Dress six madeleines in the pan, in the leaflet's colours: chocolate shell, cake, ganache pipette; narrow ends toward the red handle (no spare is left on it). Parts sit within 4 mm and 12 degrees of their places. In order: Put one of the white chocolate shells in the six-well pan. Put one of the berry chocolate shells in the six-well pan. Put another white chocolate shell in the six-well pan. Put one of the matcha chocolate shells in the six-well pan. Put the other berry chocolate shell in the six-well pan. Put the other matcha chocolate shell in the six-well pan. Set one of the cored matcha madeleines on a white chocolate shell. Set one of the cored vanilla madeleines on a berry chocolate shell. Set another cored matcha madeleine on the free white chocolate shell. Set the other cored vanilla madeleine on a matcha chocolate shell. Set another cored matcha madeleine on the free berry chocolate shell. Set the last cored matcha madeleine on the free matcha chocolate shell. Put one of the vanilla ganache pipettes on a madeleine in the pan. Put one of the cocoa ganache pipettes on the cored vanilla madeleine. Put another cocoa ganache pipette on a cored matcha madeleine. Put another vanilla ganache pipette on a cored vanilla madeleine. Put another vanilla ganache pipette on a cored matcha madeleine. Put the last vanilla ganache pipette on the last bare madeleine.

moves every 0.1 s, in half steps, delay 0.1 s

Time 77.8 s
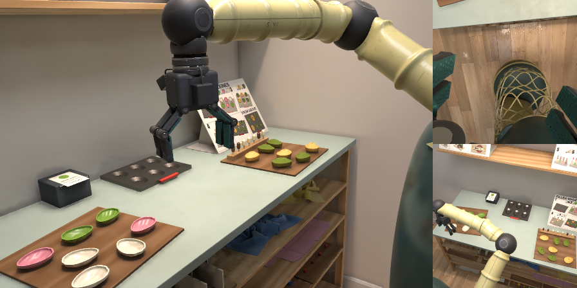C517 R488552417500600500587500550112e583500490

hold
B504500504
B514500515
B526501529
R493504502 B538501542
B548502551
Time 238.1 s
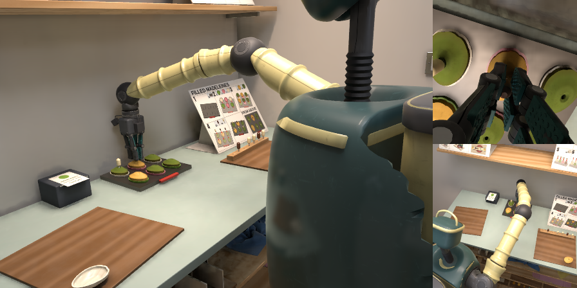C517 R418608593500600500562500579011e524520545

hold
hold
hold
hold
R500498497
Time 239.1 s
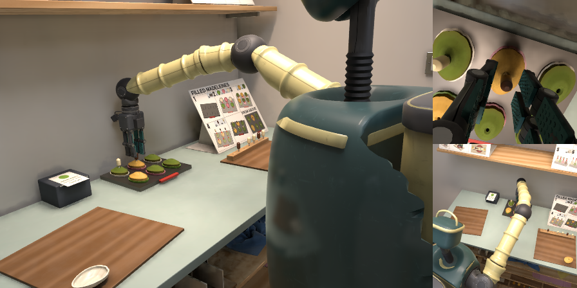C517 R419603593500600500562500579030e525517544

R580468520
R603482528
R614490531500498500500
R618494529e604460530
R620496531499498499500e605470528
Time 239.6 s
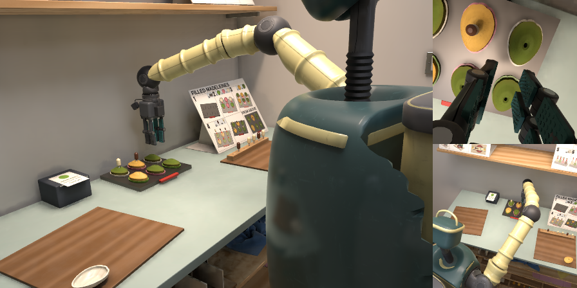C517 R441595599500600501561500579030e545504549

R618500532e601476524
R618500532499498499500e600478520
R618498532e599480514
R617498531e598484510
R617500531499498499500e599488509
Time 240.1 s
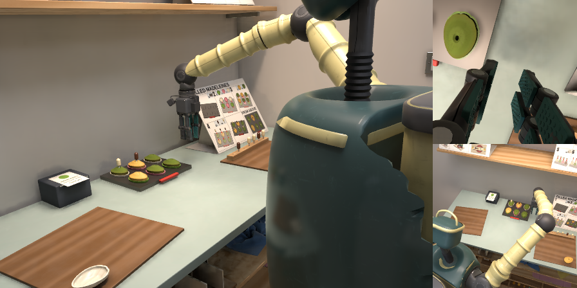C517 R470595607500600500560500580030e574496556

R617498531e599492506
R617500531501498499500e598498504
R614506528
R595514524499498499500
R573520519
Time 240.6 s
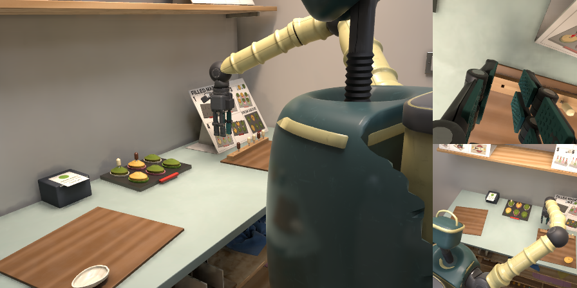C517 R505596616499600501559500581030e602495557

R547520514
R526512508
R511504503
hold
hold
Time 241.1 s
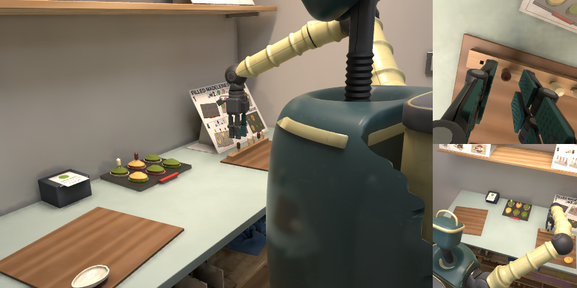C517 R517600619499600500558501581030e610496558

hold
R499510499e500508506
R500524500e499512510
R500538500e495514511
R500542500e492516512
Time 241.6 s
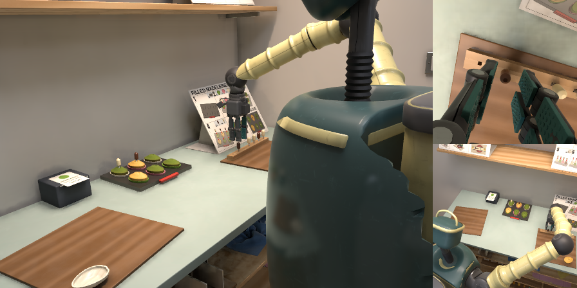C517 R518602619500600500558500581030e610498559

R499538499e492514509
R499526499e495510506
R499514499e499506504
R500508500
hold
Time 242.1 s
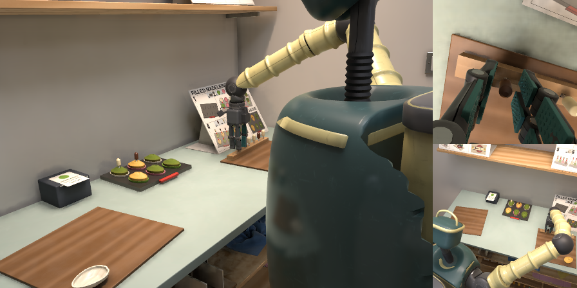C517 R518611619500600500558500581030e608501561

hold
R499498499500500500478
hold
hold
R500500500
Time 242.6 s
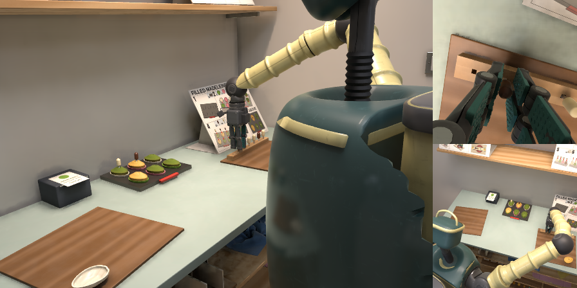C517 R518611620500600500558500581011e608501561

hold
hold
R499486499
R499468499
R496442499
R489424497e502476483
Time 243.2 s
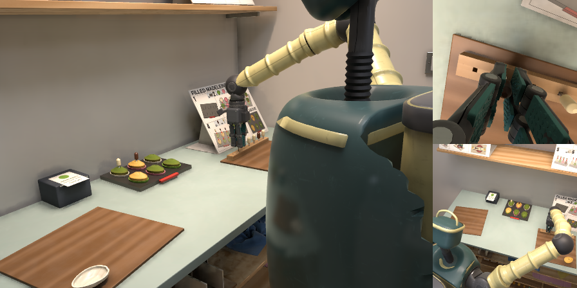C517 R518610620500600499558501581010e609500560

R459428494e477478487
R428444492e446484493
R397464493501500499500e415494500
R381482492501502499500e397504501
R375492489e390512500
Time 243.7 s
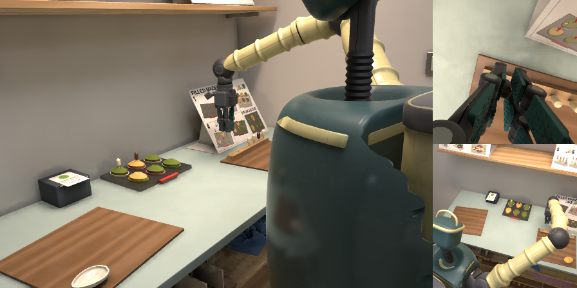C517 R503592618500600500558500581010e598495558

R375498489e391518499
R374502488501502501500e390524497
R374502491
R375500489501502501500
R375500489
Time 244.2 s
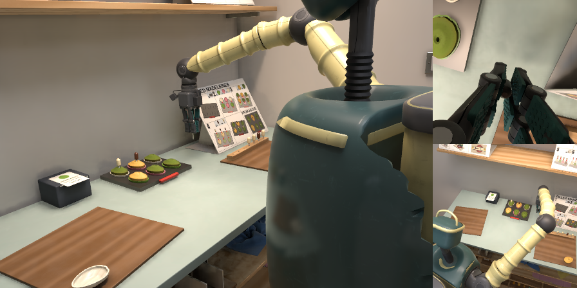C517 R469591616501600500560500580010e568500557

R375502489501502501500
R379502491e391560482
R397504493501502501500
R416504495500502503500
R443504496
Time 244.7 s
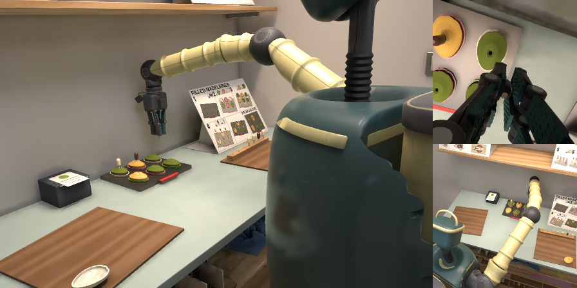C517 R436591613501600500561500579010e537515551

R467504497501502501500
R486502500
R496500499
hold
hold
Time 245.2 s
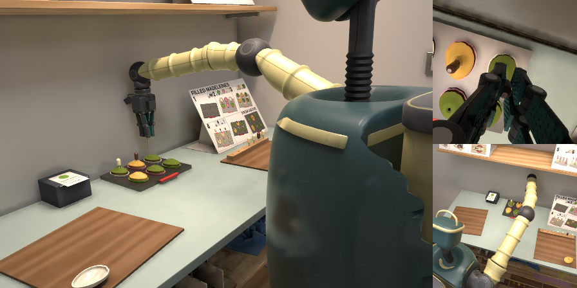C517 R428592613500600500562500578010e528521548

hold
hold
R501500501
hold
R501500501
hold
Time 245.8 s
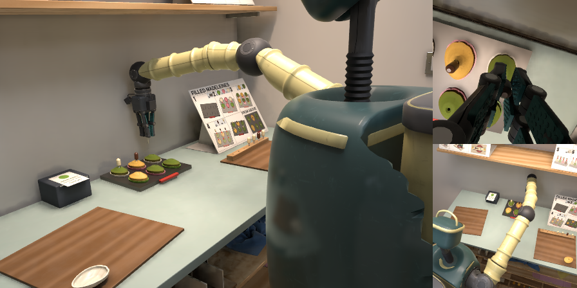C517 R428592613500600500562500578010e529520549

hold
hold
R508512491
R515524484
R516534483
R512538487
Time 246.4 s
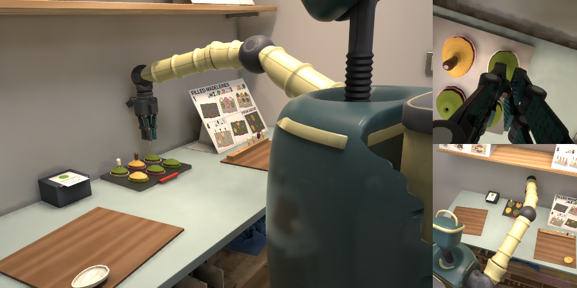C517 R430596611500600500562500578010e531519549

R507534493
R503524497
R501520499
R500520497
R499520499
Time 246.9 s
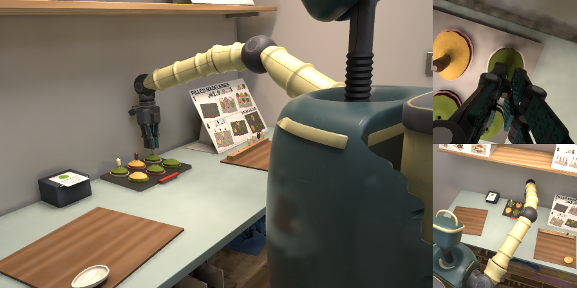C517 R431604609500600500562500578010e533519551

R500518500
R500514500
R500510500e502510507
R500508500
R500504500500500500520
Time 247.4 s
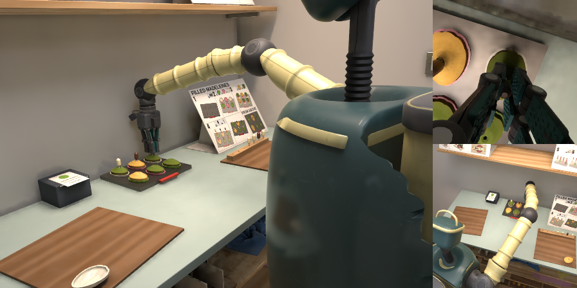C517 R431608609500600500562500578010e533521552

hold
hold
hold
hold
hold
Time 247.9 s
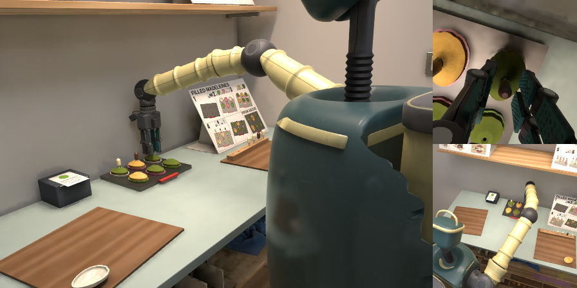C517 R431609609500600500562500578030e533522552

hold
hold
R500500497
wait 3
R500486500
R500470500
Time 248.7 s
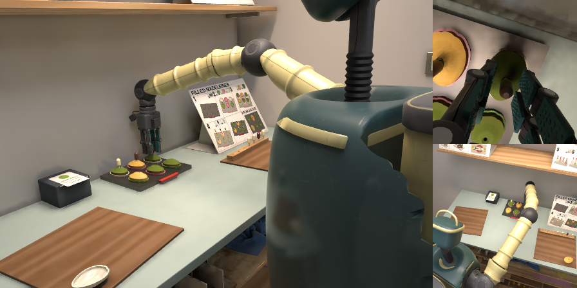C517 R431609609500600500562500578030e533521552

R506452500
R517446502
R546452513
R577468520
R600480528500498500500e591458526
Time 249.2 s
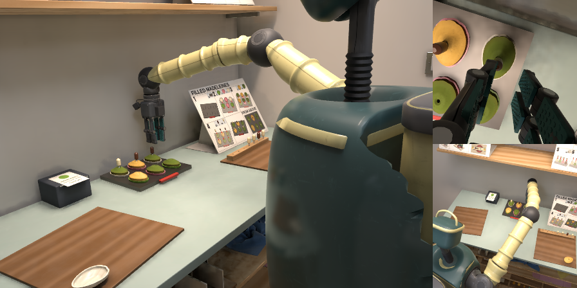C517 R438597611500600500562500578030e538514551

R614490531e601464530
R617496531499498499500e601470524
R617498531e597474520
R617498533e597478517
R618498532500498500500e599482514
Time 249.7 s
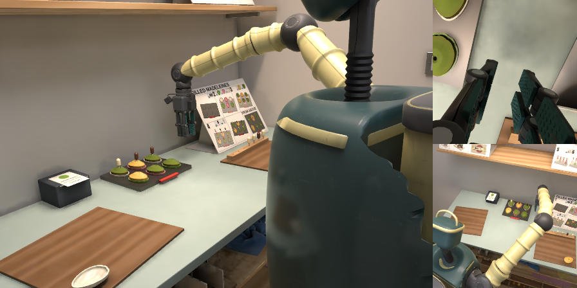C517 R469595620500600500561500579030e564504558

R618500532e597486511
R617498531499498499500e594490509
R618498532e594494506
R617498531499498499500e591498503
R615500532e589500502
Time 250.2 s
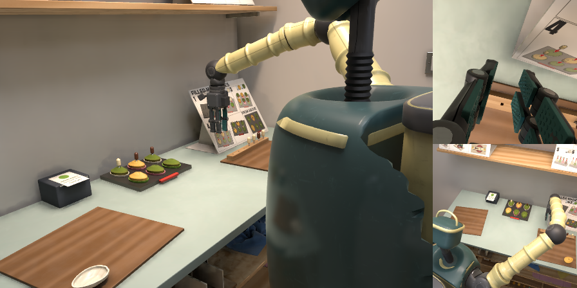C517 R502595629499600500559500580030e592500561

R610504529501498499500e584504502
R593514524
R573518519
R548516513
R527512506499498499500
